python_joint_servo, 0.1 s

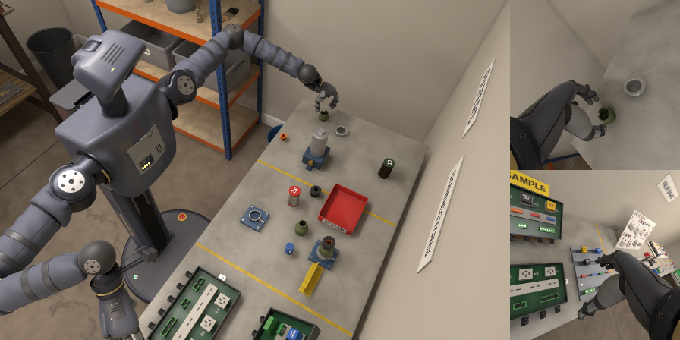R joints 68 89 -49 135 -114 99 -100, 402 -401 238, 0 0 -100, 77 -64 0, 96, tips 15 -12 123, 21 106 124, 4 106 125, -13 107 122, -28 104 102. L joints 39 92 -55 87 59 -52 62, 453 673 76, 0 0 -100, -62 -78 0, 49, tips 15 -15 124, 24 -79 125, 6 -79 126, -10 -40 66, -21 -39 60. Torso joints 730. Base. Camera 738 -434 1141, -29 51 -81, 87 50 0
right.servo_j([1.187, 1.549, -0.852, 2.357, -1.993, 1.735, -1.746])
right.gripper.move(0.096)
right.move_thumb(0.015, -0.012, 0.123)
right.move_index(0.021, 0.106, 0.124)
right.move_middle(0.004, 0.106, 0.125)
right.move_ring(-0.013, 0.107, 0.122)
right.move_little(-0.028, 0.104, 0.102)
left.servo_j([0.676, 1.612, -0.956, 1.521, 1.034, -0.908, 1.088])
left.gripper.move(0.049)
left.move_thumb(0.015, -0.015, 0.124)
left.move_index(0.024, -0.079, 0.125)
left.move_middle(0.006, -0.079, 0.126)
left.move_ring(-0.010, -0.040, 0.066)
left.move_little(-0.021, -0.039, 0.060)
torso.move(0.730)
base.move(0.000, 0.000, 0.000)

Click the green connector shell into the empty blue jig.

right.servo_j([1.187, 1.548, -0.852, 2.357, -1.994, 1.736, -1.746])
left.servo_j([0.672, 1.603, -0.959, 1.511, 1.026, -0.900, 1.091])
left.move_thumb(0.015, -0.014, 0.124)
left.move_index(0.024, -0.078, 0.125)
left.move_ring(-0.010, -0.040, 0.067)
